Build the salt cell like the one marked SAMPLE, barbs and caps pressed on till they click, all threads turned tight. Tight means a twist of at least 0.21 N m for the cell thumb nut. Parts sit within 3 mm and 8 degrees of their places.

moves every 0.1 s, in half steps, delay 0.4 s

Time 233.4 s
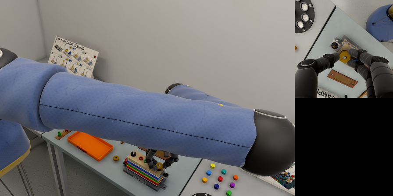C534 R524705422498600500401498512019t500478676i515520677m485519677e550574328

R494496500500594500500
R494496500500594500500
R494498500499596502500e499502496
R494498500500596500500
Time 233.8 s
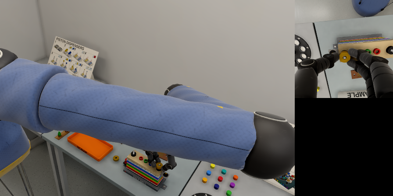C534 R524705422499600501433498574019t500478676i515520677m485519677e550575327

R494496500500596500500
R494498500500594500500e499506496
R493498502500596500500
R493496502500592500500e501498502
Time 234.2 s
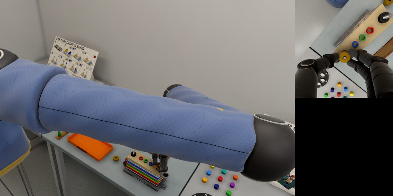C534 R523705422500600502497498600019t500478676i515520677m485519677e549576327

R495496503500580500500
R495496503500564500500t500508497i500495498m500495498
R496498501500536500500t500502499i500499499m500498499
R496496501500508500500t500499500i500501500m500501500
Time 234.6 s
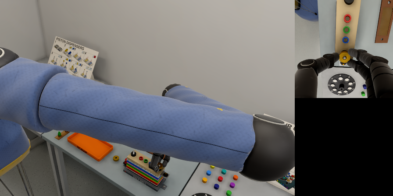C534 R523705422501600501562498578019t500478676i515519677m485519677e550577327

R496496501500474500500t500498500i500502500m500502500
R498498499500446500500t500498500i500502500m500502500
R499498498500424500500
R499496498500410500500t500499500e499494487
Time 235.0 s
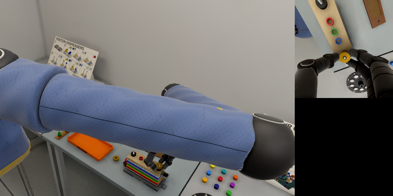C534 R523705422502600501587498550020t500477676i515520677m485520677e550577328

R499496498500404500500
R500498500500404500500t500501500
R498498499502404501500t500501500e497496495
R500496500502404499500m500501500
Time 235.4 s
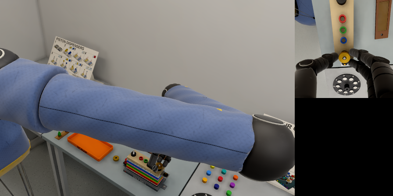C534 R523705422501600501558499581024t500475676i515522677m485522678e550577327

R500496500501404498500i500501500
R498496499500404500500
R498496501500406500500m500501500e499498502
R498498501500404500500
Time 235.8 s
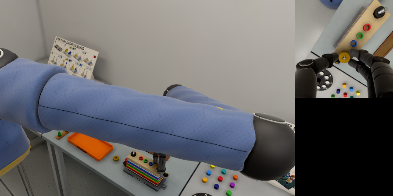C534 R523705422500600502491498600025t500475676i515523677m485522678e549576327

R498498501501406498500
R498498501501404498500e503492505
R498496501500404500500
R497494503500402500500
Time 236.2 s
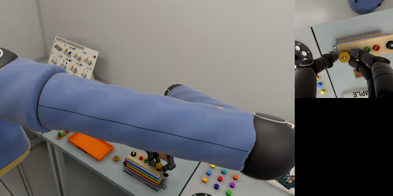C534 R524705422499600501429498570025t500475676i515523677m485523678e549575327

R496496501500400500500
R496498501500400500500e502496507
R498498501501400498500
R498496501501402498500
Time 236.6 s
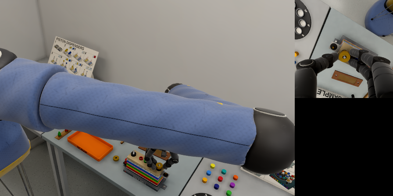C534 R524705423498600500400498506026t500475676i515523677m485524678e550574329

R496498499500400500500e501496504
R494498500500400500500t500499500
R494496500500402500500i500501500m500501500
R496496501500400500500e499498504
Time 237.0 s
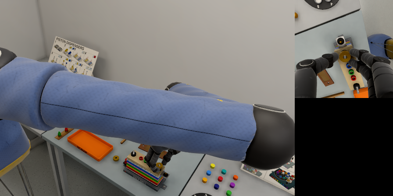C534 R524705423499600499422498437026t500475676i515524677m485524678e550573331

R496496501501400498500i500501501
R496496499502400499500t500499501e501494496
R495498497500400500500
R495496497500400500500
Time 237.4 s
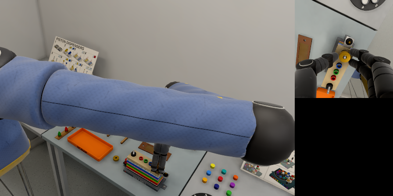C534 R523705423499600498484498401027t500475676i515524677m485524678e551573333

R494498498500402500500
R496498499500406500500t500504500i500496500m500497501e499498496
R496496499500418500500t500506500i500495500m500496501
R496496499500432500500i500495500m500495500
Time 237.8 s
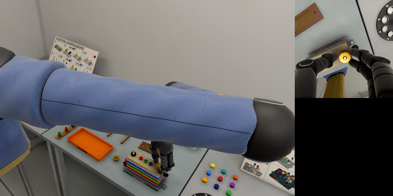C534 R523705423501600498555498416028t500474677i515525678m485524678e551571333

R497496497500458500500t500504499i500497499m500497499
R498496499500484500500t500507497i500495498m500495498
Rt500510496i500493497m500493497
Rt500508497i500494498m500495498
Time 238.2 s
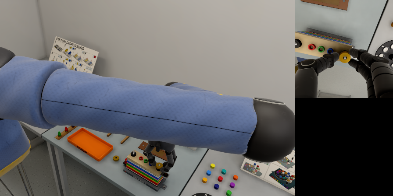C534 R523705423502600499594498466022t500477677i515522678m485522679e551571333

Rt500510497i500492498m500493498
Rt500511496m500492498
R498496499501502498500t500512496i500491498
R498496499501522498500t500511496i500492497e499498498
R498496501500550500500t500510497i500493498m500494498
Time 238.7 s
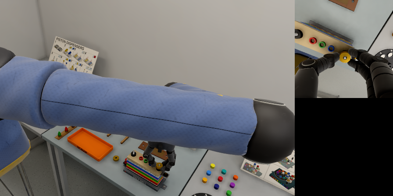C534 R523705423501600499598498478019t500479677i515520678m485521678e551571333

R498496501500572500500t500508497i500494498m500495498
R499496502500586500500i500495498e501504498
R500498500500594500500t500507497m500495498
R498498499500598500500t500507498i500496499
R498496499500600500500t500508497e499504496
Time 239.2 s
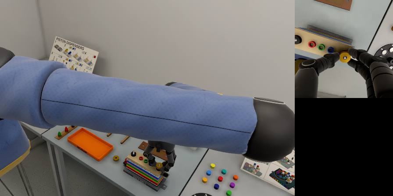C534 R523705423502600499592498462019t500479677i515520678m485520678e551571333

R498496499500600500500t500510497i500493498m500493498
R498496499500598500500
R499498498500600500500e498504491
R499496498500600500500t500509497m500494498
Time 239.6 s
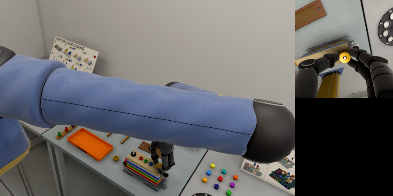C534 R523705423501600498548498412019t500478677i515520678m485521678e551572333

R498496499500600500500i500494498
R499498498498598499500t500508497i500495498m500495498
R497498497498598499500t500507497m500496498e500504494
R496496499500600500500m500496499
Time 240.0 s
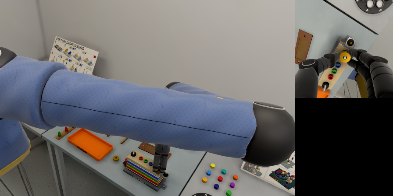C534 R523705423499600498476498403019t500479677i515520678m485520678e551572332

R496496499500602500500t500509497i500495498m500495499
R497496497500600500500t500512496i500492497m500493498e497504487
R497496497500600500500t500513495i500491497
R494496498500598500500
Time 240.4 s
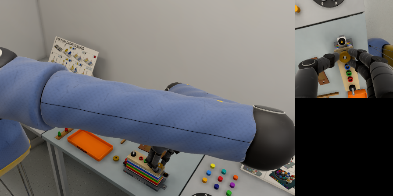C534 R524705423499600499418498443019t500478677i515520678m485520678e550574331

R494496498500596500500t500512496i500492498
R494496498500596500500e498500491
R494496498500596500500
R494496500500596500500t500511496m500494498
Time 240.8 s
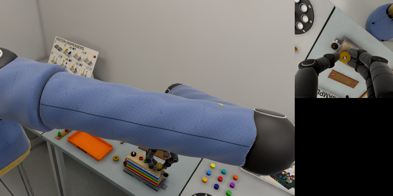C534 R524705422498600500401498514019t500478676i515520678m485520678e550574328

R494498500500596500500t500510496i500493497e500502494
R494498500500594500500t500510497i500494498m500495499
R494496500500596500500
R494496500500596500500
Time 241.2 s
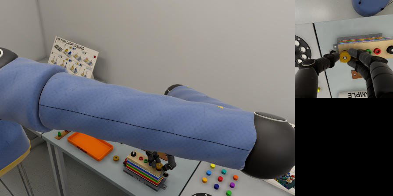C534 R524705422499600501434499575019t500478677i515520678m485520678e550575327

R493498502500596500500m500495498e501504498
R495498503500596500500t500508497i500495498m500495498
R495498503500594500500t500507498m500496499e502498501
R495498503500586500500i500496499m500497499
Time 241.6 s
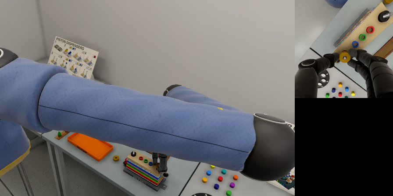C534 R523705422500600501498499600019t500478677i515519678m485520678e549576327

R495496503500572500500
R498496501500548500500t500503499i500498499m500498499
R498496501t500499500i500500499m500499500
R498496501500486500500t500498500i500502500m500501500
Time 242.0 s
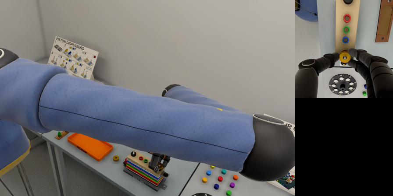C534 R523705422501600501564498577019t500478677i515520678m485520678e550576328

R498496499502458501500t500497500i500503500m500503500
R496496499502432501500t500497499i500504500m500504499e497496489
R497496497501416498500m500503500
R498496499501408498500t500499500
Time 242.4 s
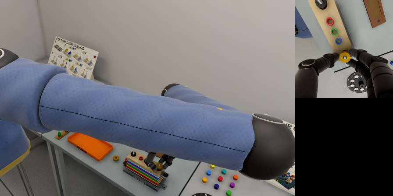C534 R523705422502600500587499549021t500477677i515520678m485521678e550577328

R501496498500406500500
R501498498500406500500e499492496
R500498500500406500500
R499496502500406500500
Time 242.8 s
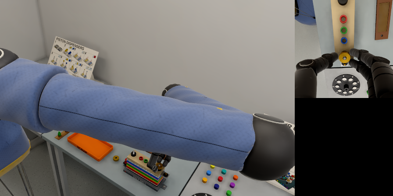C534 R523705422501600501557498582028t500474676i515524678m485524678e550576327

R498496499500406500500
R498496499501402498500
R498496499501404498500e501496498
R498498501500404500500
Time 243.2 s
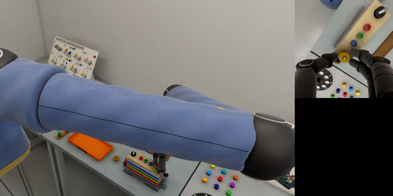C534 R523705422500600502491498600029t500473677i515525678m485525678e549575327

R498498501500402500500
R498498501500402500500e503492505
R498496501500402500500
R497496503501402498500
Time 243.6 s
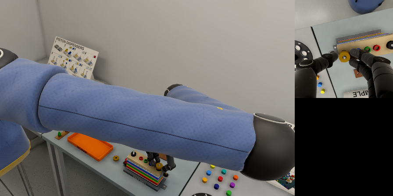C534 R524705422499600501428498570029t500473677i515525678m485525678e549575327

R498496501501402498500
R498496501500402500500e503494505
R496496501500402500500
R496496501500404500500
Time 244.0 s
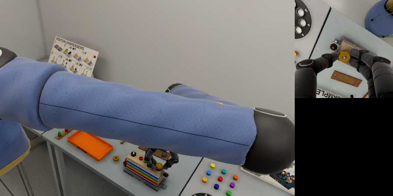C534 R524705423498600500400498505029t500474677i515525678m485525678e550574329

R494498498500402500500e500496506
R496498501500402500500
R496496501501402498500
R494496500500402500500
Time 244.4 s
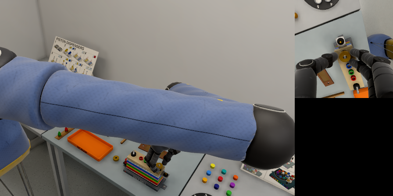C534 R524705423499600499422498438029t500474677i515525678m485525678e550573331

R494498498502402501500e502494499
R496498499502404501500
R496496499501402498500
R494496498500402500500
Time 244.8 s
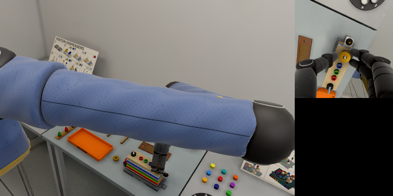C534 R523705423500600498483498402029t500474677i515525678m485525678e551572333

R495496497500402500500e500498494
R497498497500404500500
R497498497500402500500
R497498497500410500500t500506500i500496500m500495500e498500491
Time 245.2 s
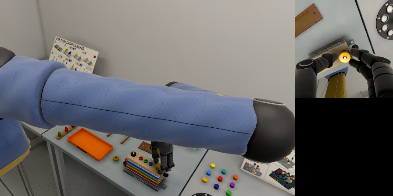C534 R523705423501600499552498415029t500474677i515525678m485525678e551571333

R496498499502424501500
R498498501502448501500i500496501m500495500
R498498499500476500500t500503499i500499500m500498499
R498498499501492498500t500507497i500497498m500495498
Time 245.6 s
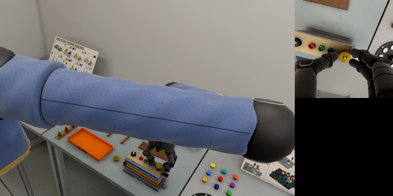C534 R523705423502600499596498471029t500474677i515525678m485525678e551571333

Rt500511495i500494497m500493497
Rt500508496i500496498m500495498
Rt500510496i500495498m500493497
Rt500511496i500494498m500492497
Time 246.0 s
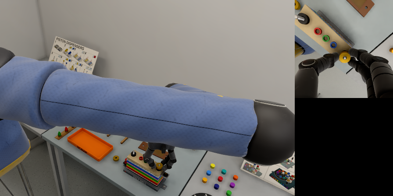C534 R523705422501600500599499510021t500477677i515521678m485521678e551571331

R498496499500514500500t500517493i500489497m500487496
R498494501500540500500t500521491i500487496m500485495e501498502
R498494501500564500500t500522490i500486495m500484494
R498496501500582500500t500520492i500488496m500485495
R498494501500592500500t500521491i500487495e499502502
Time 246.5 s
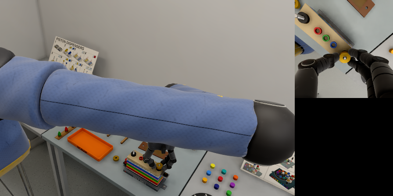C534 R523706422502600501599498511019t500479676i515520677m485520677e551571331

R499494502500594500500t500522491i500486495m500484494
R499494502500596500500
R500494500500596500500e501504496
R500496500500600500500
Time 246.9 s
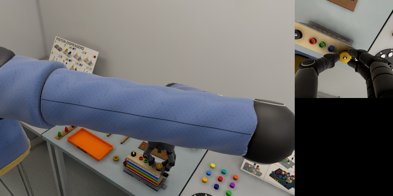C534 R523706423502600500595498469018t500479676i515519677m485520677e551571332

R500496500500602500500
R498496499500600500500e500504494
R499496498500598500500
R499496498500598500500t500516494i500490497m500488496
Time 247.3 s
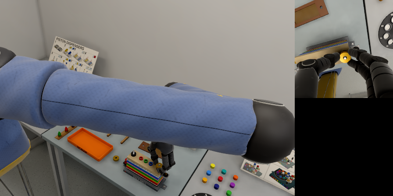C534 R523706423501600499553498415017t500479676i515519677m485520678e551572333

R499496498500600500500t500515494i500491497m500489496e499504487
R497496497500602500500t500517493i500489496m500487495
R497496497500600500500t500520491i500487495m500485494
R497496497500600500500t500522490i500486495m500484494
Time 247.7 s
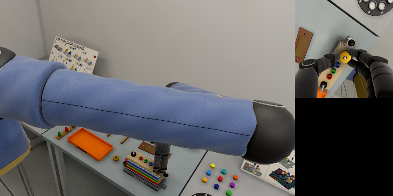C534 R523706423500600498483498402017t500480676i515520677m485520677e551572333

R497496497500598500500e497504489
R495496497500602500500
R494496498500600500500
R494496498499600502500
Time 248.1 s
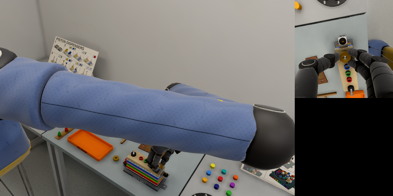C534 R524706423499600499420499439017t500479676i515519677m485520677e550574330

R494496498499598502500e499500489
R494496498500598500500
R494496500500588500500
R494496500500576500500
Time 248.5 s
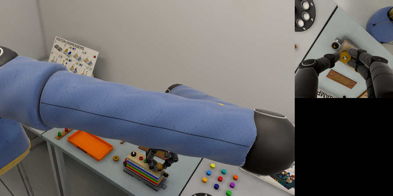C534 R524706422499600500400499508017t500479676i515519677m485519677e550575328

R493496502500554500500
R497496503500526500500i500490496m500482493
hold
hold
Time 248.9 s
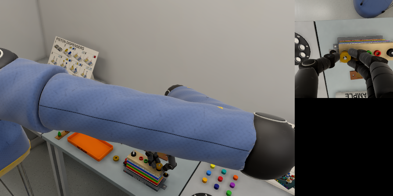C534 R524706422499600501428498570017t500480676i515519677m485520677e549575327

Rt500516494i500494498m500485495
Rt500505498i500498499m500495498
R499498504501504498500t500499500i500501500m500501500
R499498504501502498500t500498500i500502500m500502500
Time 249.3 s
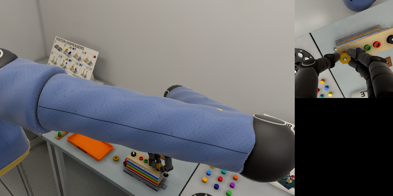C534 R523706421499600501447499585016t500480676i515516677m485522678e549576326

R501498504500494500500t500497500i500504500m500503500e501496496
R501498504502484501500t500501500i500502501m500499500e499494496
R499498502500480500500t500506499i500496500m500495499
R496496499500480500500t500511497i500491498m500492498
R496496501500488500500t500509497m500493498
